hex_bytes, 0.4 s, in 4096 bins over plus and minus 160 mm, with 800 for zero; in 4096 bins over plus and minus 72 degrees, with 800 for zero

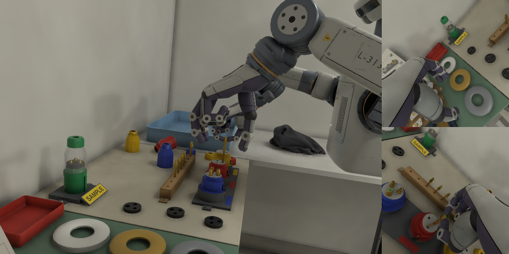R 127 249 958, -7 100 0, -100 -7 3, 1, tips 18 35 106, 19 56 108, 6 45 63, -10 43 56, -22 42 51. L 70 137 549, 0 100 0, 90 0 -44, 60, tips 15 -9 125, 24 -84 126, 6 -84 126, -10 -40 66, -22 -39 59. Camera 1171, 2 21 98, 100 -9 0

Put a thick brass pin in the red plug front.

7F77FB851800800800FFF800800800800800800800800800800800800800800800800800800800800800616800800800800800800800800800800800800800800800
